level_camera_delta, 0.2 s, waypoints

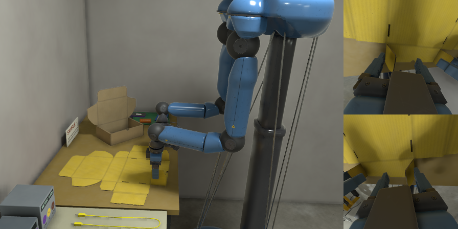R -29 729 1429, -2 96 -28, 6 28 96, 70. L -39 730 1253, 2 96 28, 5 -28 96, 84. Base. Camera 798, 1 34 94, 100 -4 0

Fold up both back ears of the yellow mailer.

R482506530512499499524 L478506474488500501510 B500500500
